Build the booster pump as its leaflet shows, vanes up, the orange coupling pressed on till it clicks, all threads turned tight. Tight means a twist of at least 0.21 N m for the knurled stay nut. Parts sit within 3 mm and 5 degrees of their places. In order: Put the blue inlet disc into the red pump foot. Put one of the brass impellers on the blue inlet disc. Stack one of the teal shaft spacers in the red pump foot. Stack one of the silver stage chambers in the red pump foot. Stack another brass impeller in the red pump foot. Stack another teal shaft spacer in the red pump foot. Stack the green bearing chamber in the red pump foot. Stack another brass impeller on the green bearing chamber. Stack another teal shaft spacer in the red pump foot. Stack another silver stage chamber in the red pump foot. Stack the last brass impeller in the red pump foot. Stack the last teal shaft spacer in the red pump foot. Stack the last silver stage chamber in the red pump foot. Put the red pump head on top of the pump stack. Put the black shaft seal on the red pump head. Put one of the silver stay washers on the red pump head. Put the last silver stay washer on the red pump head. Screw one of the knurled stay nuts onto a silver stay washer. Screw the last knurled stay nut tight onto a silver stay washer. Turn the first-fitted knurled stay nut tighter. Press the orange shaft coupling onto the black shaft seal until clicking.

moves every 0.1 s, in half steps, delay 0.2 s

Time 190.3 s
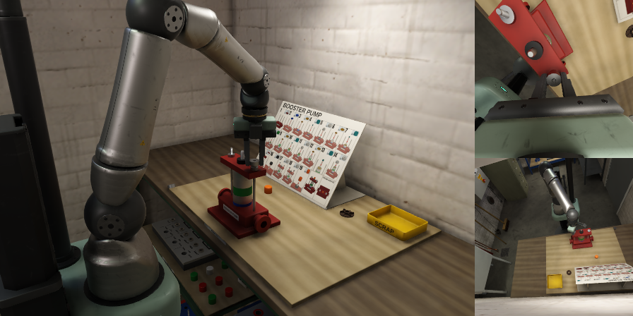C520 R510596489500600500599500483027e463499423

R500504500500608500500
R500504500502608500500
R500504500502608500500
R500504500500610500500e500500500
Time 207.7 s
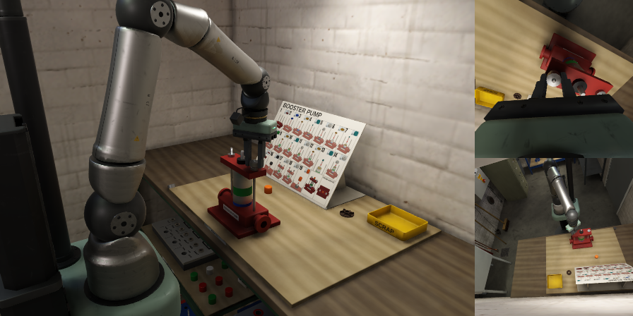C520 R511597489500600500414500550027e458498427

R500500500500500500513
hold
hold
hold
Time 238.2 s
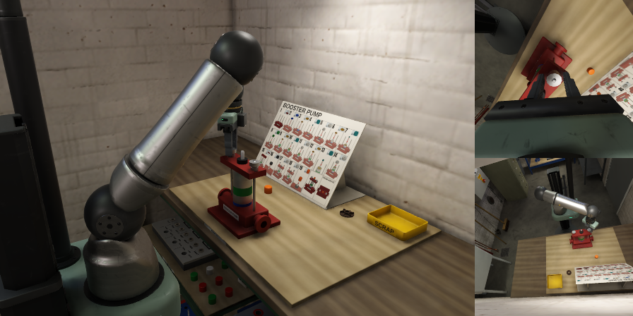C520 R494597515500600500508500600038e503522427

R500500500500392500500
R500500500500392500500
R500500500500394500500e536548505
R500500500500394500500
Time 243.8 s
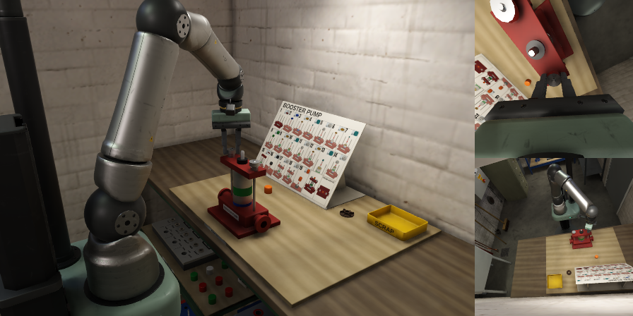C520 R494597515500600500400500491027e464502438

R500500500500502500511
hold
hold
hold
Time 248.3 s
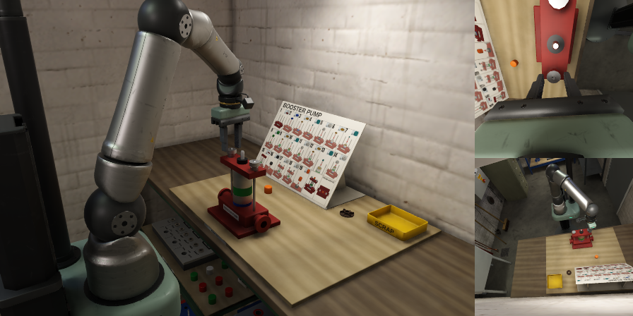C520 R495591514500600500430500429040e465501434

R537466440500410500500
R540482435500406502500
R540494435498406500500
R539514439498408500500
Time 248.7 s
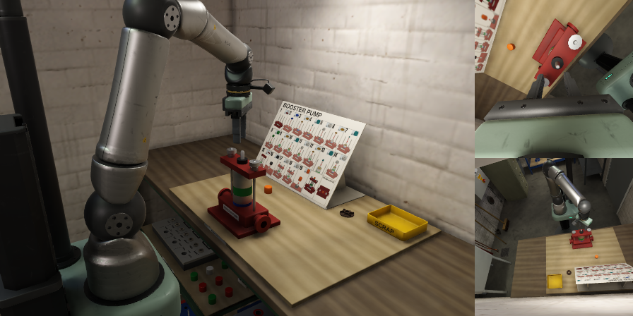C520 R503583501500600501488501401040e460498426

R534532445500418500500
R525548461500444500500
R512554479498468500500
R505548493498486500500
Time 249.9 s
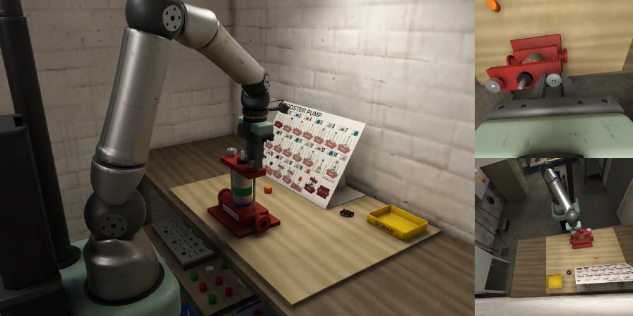C520 R511597489499600500550500413029e463499423

R500498500500580500500
R500500500500596500500
R500500500500600498500e496498501
R500500500500600498500
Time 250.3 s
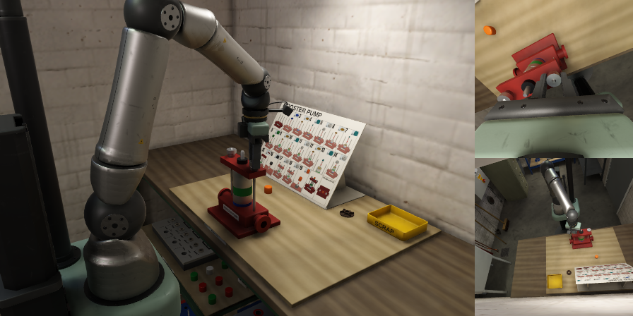C520 R511597489499600500502500400027e462498424

R500500500500600500500
R500500502500602500500
R500500502500598500500
R500500502500572500500
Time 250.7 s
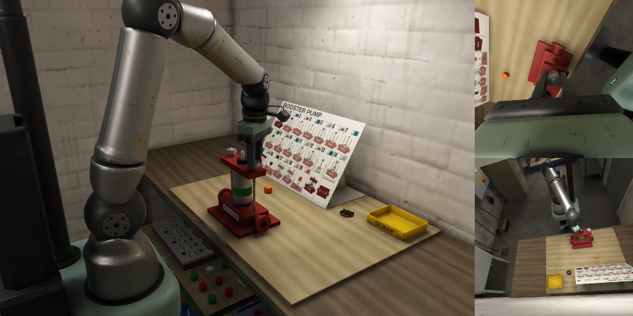C520 R511597489500600500433500426027e461498425

R500500502500542500500
R500500502500524500500
R500500502500514500500
hold
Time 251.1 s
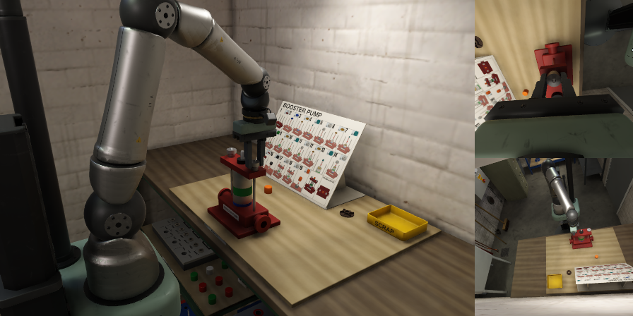C520 R511597489500600500411500455027e460498425

hold
R500500502500504500513
hold
R500500500
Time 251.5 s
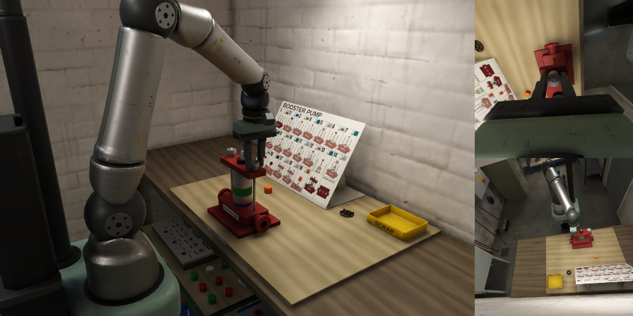C520 R511597489500600500410500457038e460498426

hold
R500498500
R500486500500496500500
R500470500500488500500
R501454504500482500500
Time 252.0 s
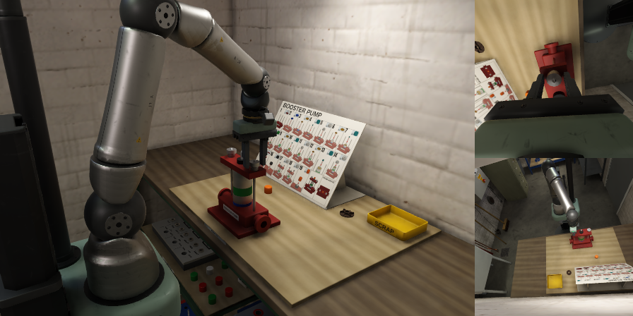C520 R511597489500600500409500458040e460498425

R502448512500476500500
R508466531500472500500
R513490548500472500500
R517514566500470500500
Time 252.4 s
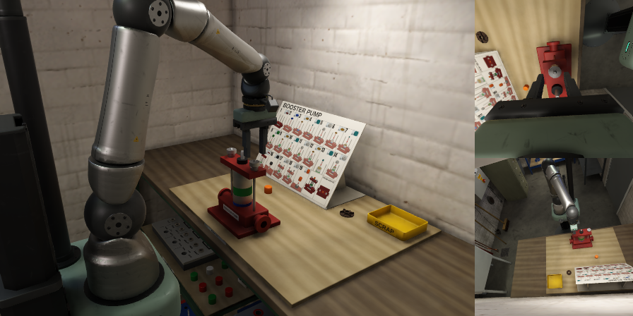C520 R511587491500600500417500444040e459498425

R519528576500466500506
R520544582500464500500e575538549
R520554582500464500500
R521562577502466500500
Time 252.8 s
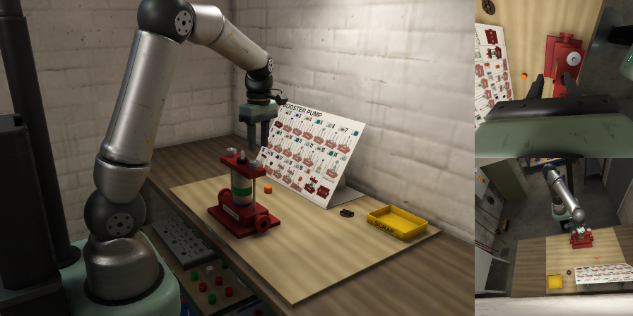C520 R515591506500600500434500425046e473504435

R519570576502468500500
R518574572502468498500
R518576570500468498500
R518576570500470500500
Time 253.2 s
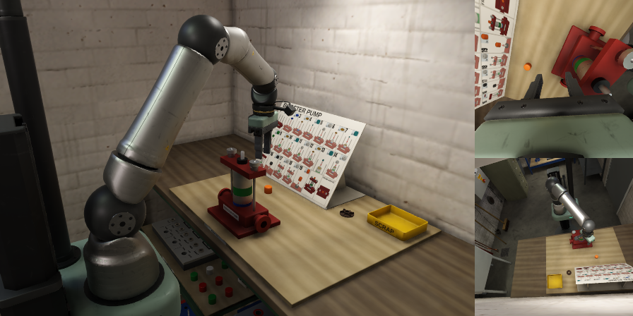C520 R519605523499600500455500411046e486516448

R517576568502470500500
R517574566502470500500e535574554
R516568560502474500500e530574551
R513550544500482498500e517556537
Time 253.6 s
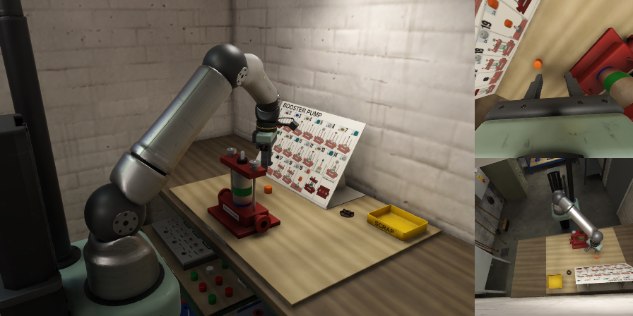C520 R523622539500600500478500402046e495532462

R505528527500488498500e507532523
R502512512502494500500
hold
R500500500
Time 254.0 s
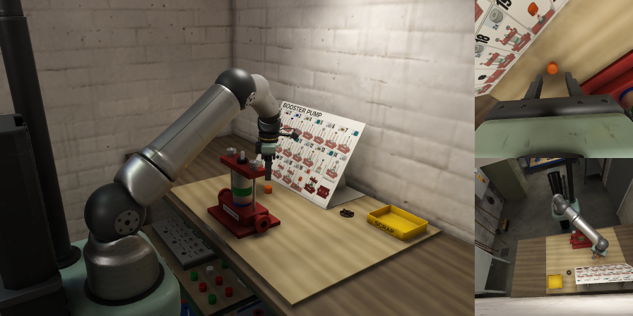C520 R525632548500600499491499400046e498541468

hold
hold
hold
R500512500
R500528500
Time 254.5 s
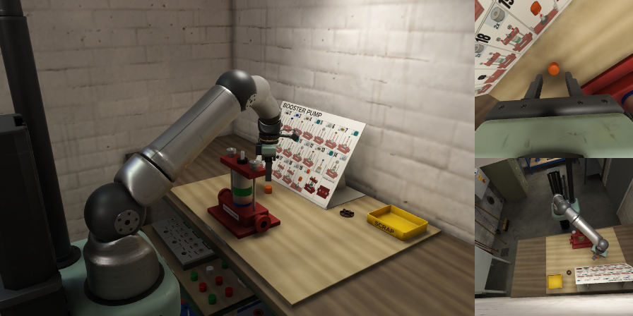C520 R526632548500600500491500400046e498541468

R500544500
R500550498
R500542500
R498528500
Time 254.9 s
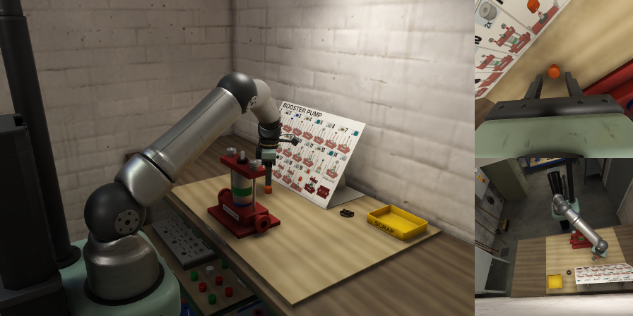C520 R526639548500600500491500400046e499544469

R500514500
hold
hold
R500498500500500500460
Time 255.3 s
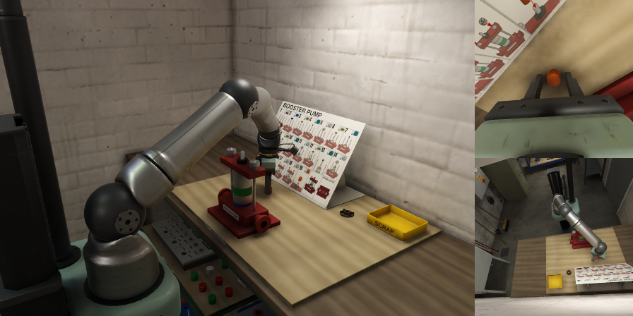C520 R526645548500600500491500400046e500546470

R500498500500500500460
R500500500500500500465
hold
hold
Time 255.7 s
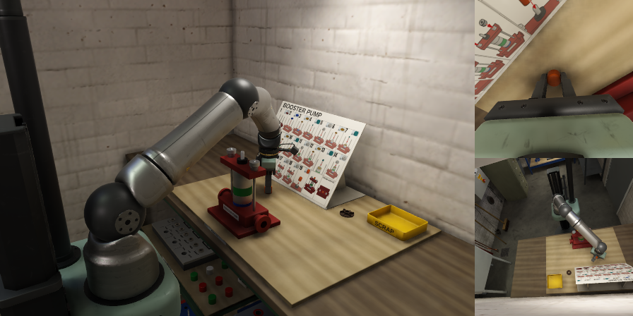C520 R526645547500600500491500400027e500546470

hold
R500486500
R500470500
R497446494
R493426487
R487414476
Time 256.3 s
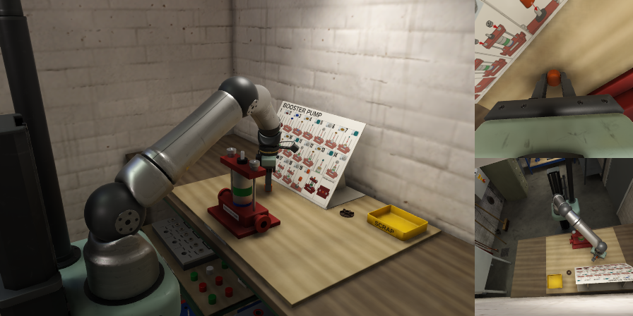C520 R525640547500600500491500400027e498542469

R484412469e486444458
R483410463
R480410461
R478410461
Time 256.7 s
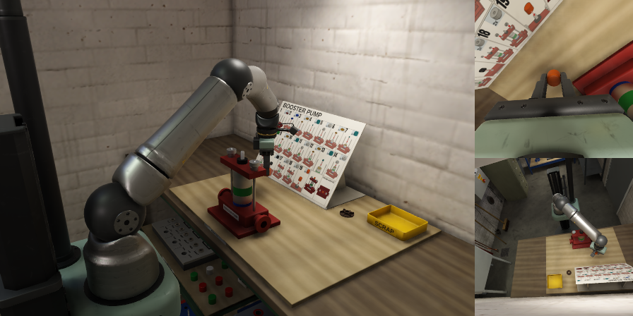C520 R523621542500600500491500400027e494529459

R480412459
R477416456
R474418452
R473422446e463452444
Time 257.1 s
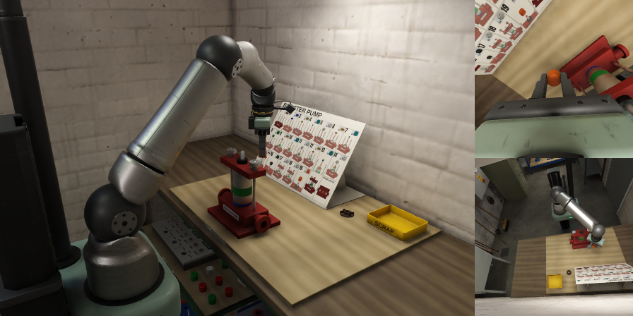C520 R518601533500600500491500400027e486516449

R469430437
R464450428
R460472422
R462494422
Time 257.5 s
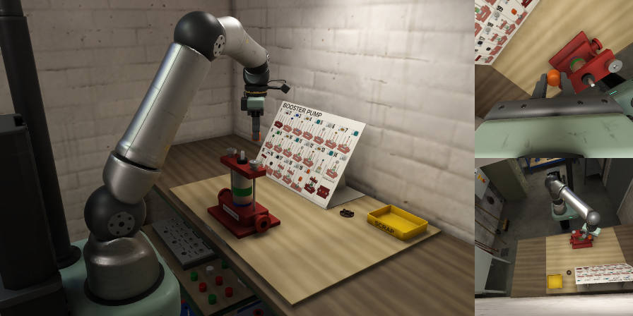C520 R511584520500600501491501400027e475505436

R464512432
R477522456
R490522480
R498516492
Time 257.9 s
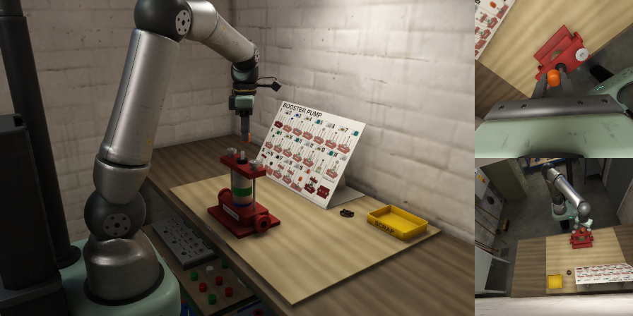C520 R503584504500600500491500400027e463499426

R500508498
hold
hold
hold
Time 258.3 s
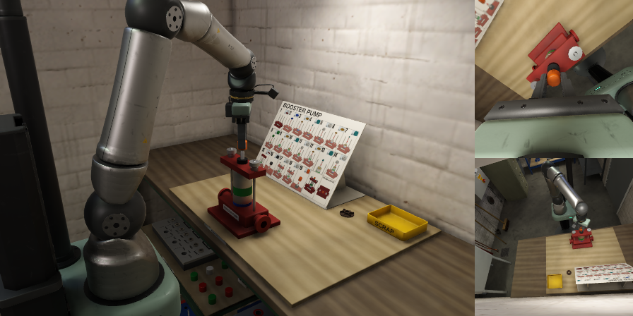C520 R502587502500600500491500400027e462499426

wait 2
R500502500
R498506500500500502500
R498512500
R500516500
R500518500
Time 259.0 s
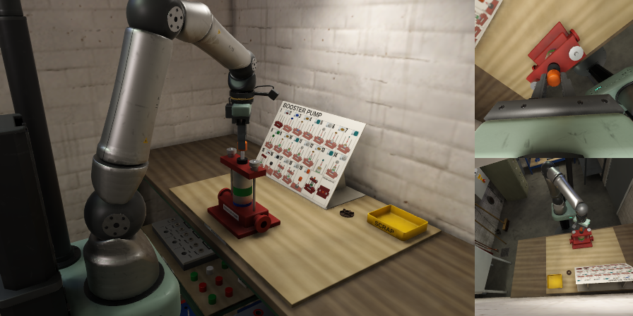C520 R502589502499600500491500400027e463499426

R500520500
R500524500
R500528500
R498530500
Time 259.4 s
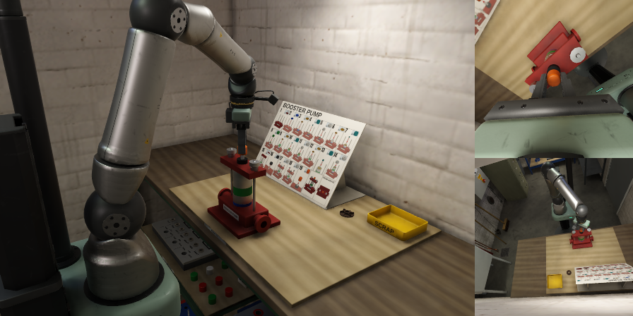C520 R502592502500600500491500400027e464499427

R498536500
hold
hold
R500520500
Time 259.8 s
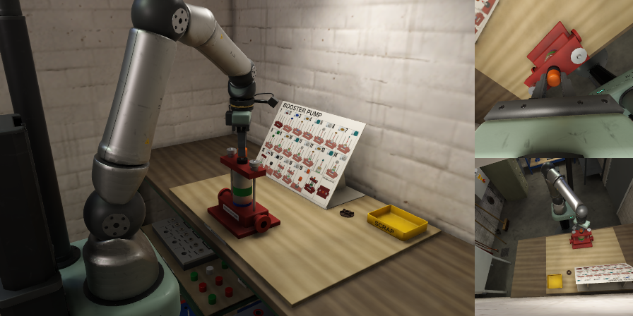C520 R502593502500600501491501400027e465499427

R500512500
R498504500
R498498500
R498496500
hold
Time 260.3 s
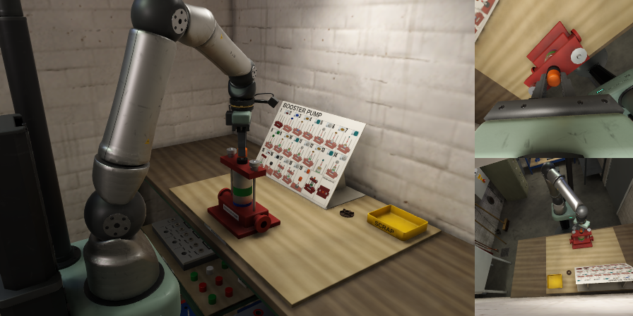C520 R502593502500600500491500400027e464500427

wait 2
R500498500498500500513
hold
R500500500
hold
